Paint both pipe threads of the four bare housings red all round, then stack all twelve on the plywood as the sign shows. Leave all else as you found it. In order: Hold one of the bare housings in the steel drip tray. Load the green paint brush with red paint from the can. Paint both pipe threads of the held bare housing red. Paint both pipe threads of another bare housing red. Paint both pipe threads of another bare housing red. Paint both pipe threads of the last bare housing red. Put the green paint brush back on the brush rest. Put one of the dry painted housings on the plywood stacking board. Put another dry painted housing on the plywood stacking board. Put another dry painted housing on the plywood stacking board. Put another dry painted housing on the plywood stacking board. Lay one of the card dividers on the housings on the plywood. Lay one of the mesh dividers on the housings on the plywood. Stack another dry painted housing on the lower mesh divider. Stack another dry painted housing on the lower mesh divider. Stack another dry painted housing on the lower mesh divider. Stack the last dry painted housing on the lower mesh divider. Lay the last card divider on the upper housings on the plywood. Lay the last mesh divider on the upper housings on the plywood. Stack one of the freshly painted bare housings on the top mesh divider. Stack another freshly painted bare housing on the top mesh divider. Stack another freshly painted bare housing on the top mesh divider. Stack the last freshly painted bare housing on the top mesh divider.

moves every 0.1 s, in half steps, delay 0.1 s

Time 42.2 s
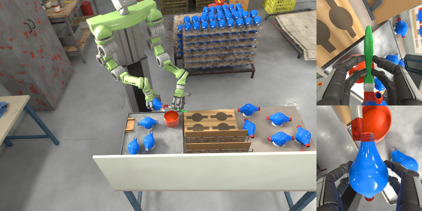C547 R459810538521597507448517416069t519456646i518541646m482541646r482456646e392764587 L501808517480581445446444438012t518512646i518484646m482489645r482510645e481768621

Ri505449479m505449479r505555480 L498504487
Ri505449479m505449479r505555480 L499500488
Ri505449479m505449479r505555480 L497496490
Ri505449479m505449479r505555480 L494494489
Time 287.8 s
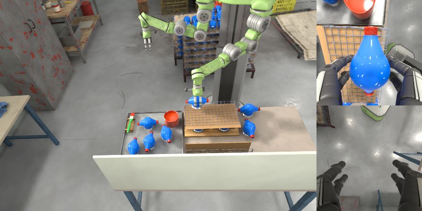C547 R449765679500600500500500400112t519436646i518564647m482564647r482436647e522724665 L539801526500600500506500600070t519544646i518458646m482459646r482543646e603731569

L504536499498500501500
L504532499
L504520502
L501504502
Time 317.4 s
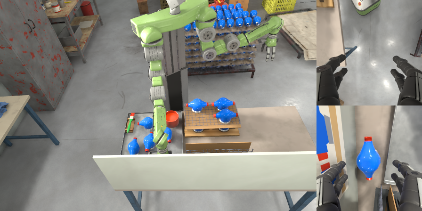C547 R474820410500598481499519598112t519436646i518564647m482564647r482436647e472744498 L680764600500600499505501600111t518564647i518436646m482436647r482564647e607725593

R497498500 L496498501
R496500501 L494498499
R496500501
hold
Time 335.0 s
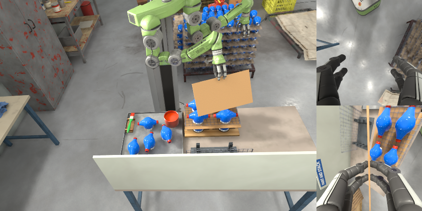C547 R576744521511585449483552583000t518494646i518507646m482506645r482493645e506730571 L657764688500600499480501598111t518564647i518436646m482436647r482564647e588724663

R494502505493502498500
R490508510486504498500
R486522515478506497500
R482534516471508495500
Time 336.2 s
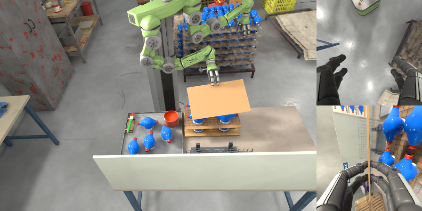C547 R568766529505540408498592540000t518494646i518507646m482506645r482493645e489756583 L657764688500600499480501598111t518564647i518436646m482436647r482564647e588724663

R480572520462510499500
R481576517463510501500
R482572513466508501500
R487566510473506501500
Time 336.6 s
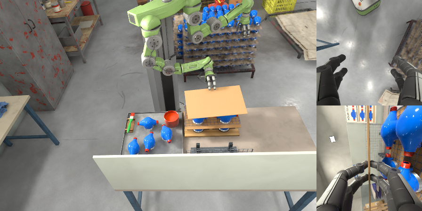C547 R564781533498513401500599513000t518494646i518507646m482506645r482493645e491762585 L657764688500600499480501598111t518564647i518436646m482436647r482564647e588724663

R490554507483504501500
R494538505493502500500
R496520501t500533476i500454459
R497506500500500500500
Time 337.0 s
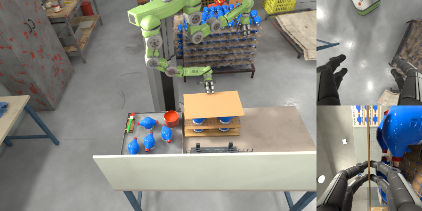C547 R563791534495502400500600502000t518494646i518507646m482506645r482493645e494764586 L657764688500600499480501598111t518564647i518436646m482436647r482564647e587724663

hold
hold
hold
R496508501
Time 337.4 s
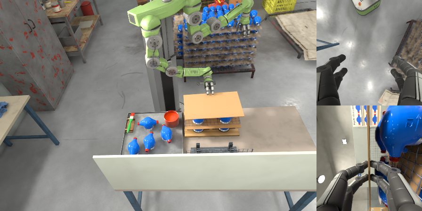C547 R563791534495502400500600502000t518494646i518507646m482506645r482493645e494764586 L657764688500600499480501598111t518564647i518436646m482436647r482564647e588724663

R496520501
R497526502499502498500
R497526502
R497522502
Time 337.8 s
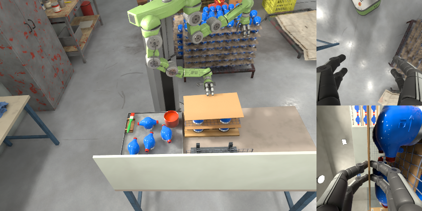C547 R563796534494501400500600501000t518494646i518507646m482506645r482493645e496765586 L657764688500600499480501598111t518564647i518436646m482436647r482564647e588724663

R496516501i500454458m500460469r500540471
R497508500
hold
hold
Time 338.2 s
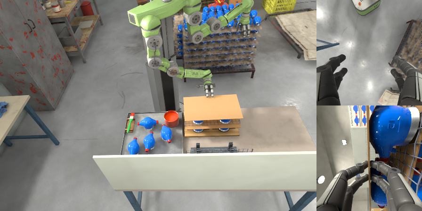C547 R563799534494501400500600501000t518494646i518506646m482507645r482494645e497765586 L657764688500600499480501598111t518564647i518436646m482436647r482564647e587724663

hold
Rt500518490i500472483m500477488r500522488
Rt500501500i500499500m500499500r500501500
Rt500499500i500501500m500501500r500499500
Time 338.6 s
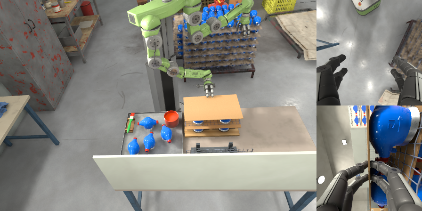C547 R563799534494501400500600501000t518493646i518507646m482507646r482493646e497765586 L657764688500600499480501598111t518564647i518436646m482436647r482564647e588724663

Rt500499500i500501500m500501500r500499500
Rt500499499i500501499m500501499r500499499
Rt500498499i500502499m500502499r500499499
Rt500493500i500509500m500508500r500493500
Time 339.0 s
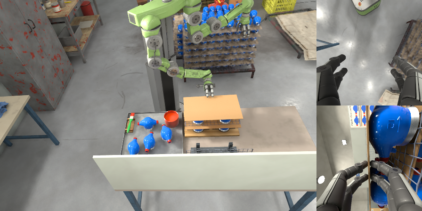C547 R563799534494501400500600501003t518490646i518509646m482509646r482490646e497765586 L657764688500600499480501598111t518564647i518436646m482436647r482564647e588724663

Rt500492500i500508500r500492500
Rt500495501r500494501
hold
hold
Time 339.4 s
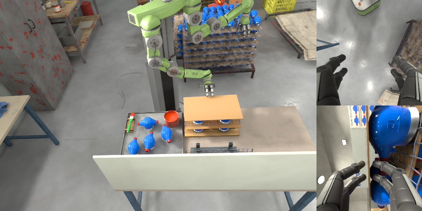C547 R563799534494501400500600501018t518483647i518517646m482517646r482483646e497765586 L657764688500600499480501598111t518564647i518436646m482436647r482564647e588724663

hold
R498498517t500497500i500503501m500503501r500498500
R498498534t500492500i500508501m500509501r500492500
R501490547t500489500i500511500m500511500r500489500
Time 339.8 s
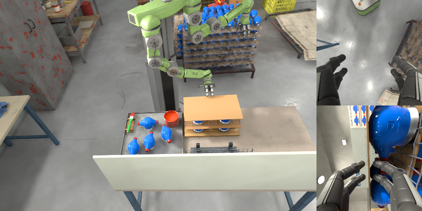C547 R563799537494501400500600501021t518482647i518518647m482518647r482482647e498765587 L657764688500600499480501598111t518564647i518436646m482436647r482564647e588724663

R500478550r500491500
R501454537
R497432520i500502500
R498412507
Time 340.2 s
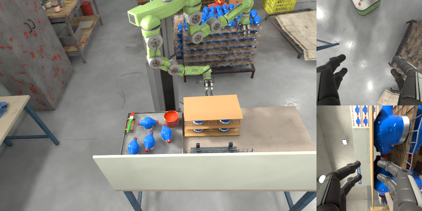C547 R564792545495502400500600502040t518472647i518528646m482528646r482472647e496763589 L657765688500600499480501598111t518564647i518436646m482436647r482564647e588724663

R497400500
R496398498
R497406500
R497428500
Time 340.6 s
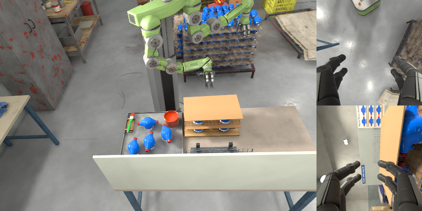C547 R564770546495502400500600502040t518472647i518528646m482528646r482472647e493759588 L657764688500600499480501598111t518564647i518436646m482436647r482564647e588724663

R497452500
R497476500
hold
R497498500500500500500
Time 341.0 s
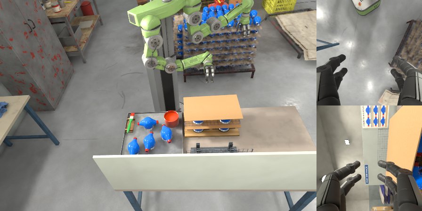C547 R564764546494502400500600502040t518472647i518528646m482528646r482472647e493758588 L657764688500600499480501598111t518564647i518436646m482436647r482564647e588724663

hold
hold
hold
B506499500
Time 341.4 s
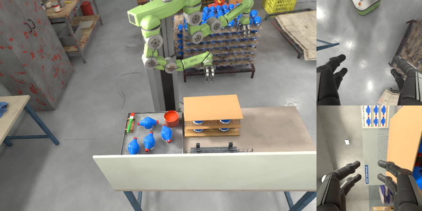C547 R564764546494502400500600502040t518472647i518528646m482528646r482472647e492758588 L657764688500600499480501598111t518564647i518436646m482436647r482564647e588724663

B518497501
B531495501
B542494501
B549493501
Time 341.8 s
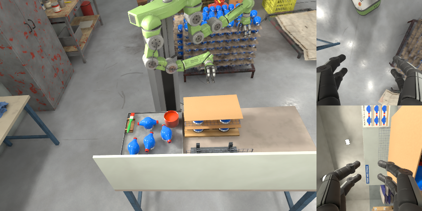C547 R569763538495501400500600501040t518472647i518528646m482528646r482472647e499758579 L662764680500600499480501598111t518564647i518436646m482436647r482564647e594724654

B553492501
B552492501
B547493501
B540494501
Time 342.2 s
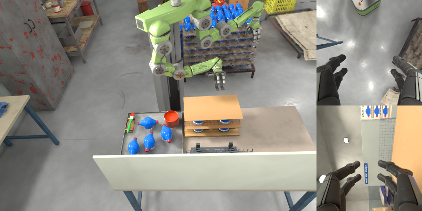C547 R581764519495502400500600502040t518472647i518528646m482528646r482472647e511758560 L674765662500600500480500598111t518564647i518436646m482436647r482564647e605724636

B529496501
B517498500
hold
hold
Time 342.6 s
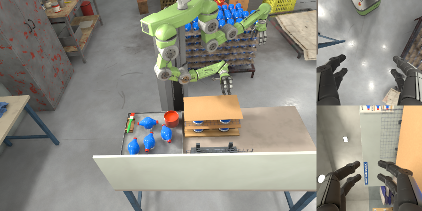C547 R588764511495502400500600502040t518472647i518528646m482528646r482472647e516758553 L680764654500600500479500598111t518564647i518436646m482436647r482564647e610724630

hold
hold
hold
hold
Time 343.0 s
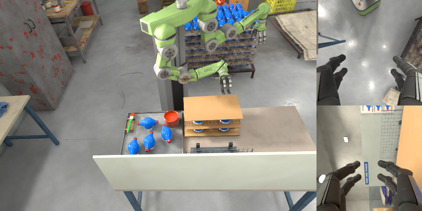C547 R587763512495502400500600502040t518472647i518528646m482528646r482472647e515758554 L679764655500600499479501598111t518564647i518436646m482436647r482564647e610724630

hold
hold
hold
hold
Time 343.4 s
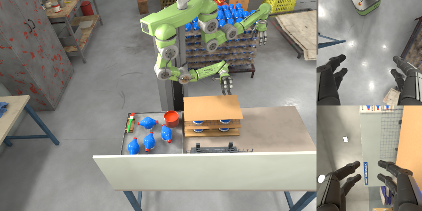C547 R587764511495502400500600502040t518472647i518528646m482528646r482472647e516758554 L680764654500600499479501598111t518564647i518436646m482436647r482564647e610724630

R493500490504500499500
R490500477512500499500
R487502460522500499500
R482504446529500498500
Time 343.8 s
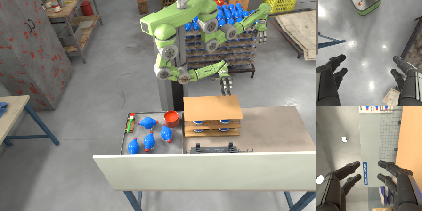C547 R586764507495510401501599510040t518472647i518528646m482528646r482472647e513758552 L680764655500600499479501598111t518564647i518436646m482436647r482564647e610724630

R475506434534500499500
R472504426536500498500
R471504422538500497500
R471506419539500498500
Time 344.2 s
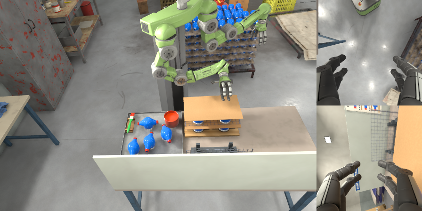C547 R581766492495535406502594535040t518472647i518528646m482528646r482472647e508757548 L679764655500600499479501598111t518564647i518436646m482436647r482564647e610724630

R473506418539500498500
R473508415536500498500
R472508413536500498500
R469508413539500498500 L497498500
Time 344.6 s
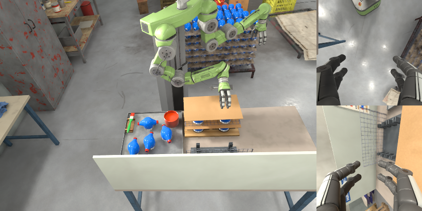C547 R576769477496556417503583556040t518472647i518528646m482528646r482472647e507756543 L680764655500600499479501598111t518564647i518436646m482436647r482564647e610724630

R469508413539500498500
R471510412538500497500
R471512412538500497500
R471510412539500498500
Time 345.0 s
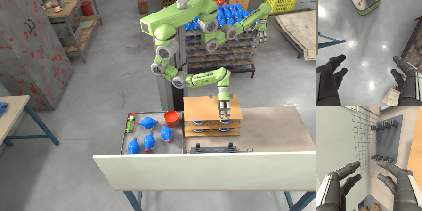C547 R571771459497577436504564577040t518472647i518528646m482528646r482472647e512752534 L680764655500600499479501598111t518564647i518436646m482436647r482564647e610724630

R471510412539498498500
R470512415536500498500
R470514415536500498500
R472514416536500498500
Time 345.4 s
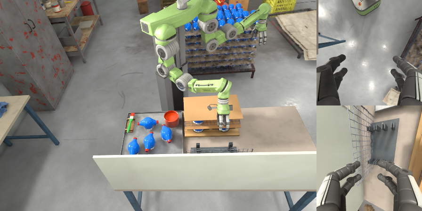C547 R564775439498593463505537593040t518472647i518528646m482528646r482472647e519744517 L680764654500600499479501598111t518564647i518436646m482436647r482564647e610724630

R473514418538500497500
R474516422538500497500
R475516431533500497500
R479516443529500498500
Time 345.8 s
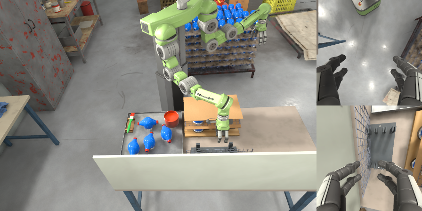C547 R560778425499599487505513599040t518472647i518528646m482528646r482472647e522732495 L680764654500600499479501598111t518564647i518436646m482436647r482564647e610724630

R485516461519500498500
R490514477510500500500
R494510492504500499500
hold
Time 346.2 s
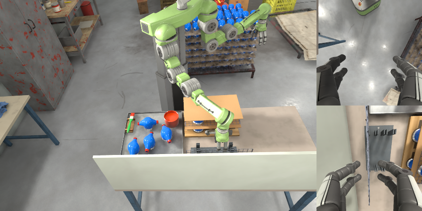C547 R558782418500600500505500600040t518472647i518528646m482528646r482472647e523726486 L680764654500600499479501598111t518564647i518436646m482436647r482564647e610724630

hold
hold
hold
R497512500t500504500i500497500m500498500r500503500
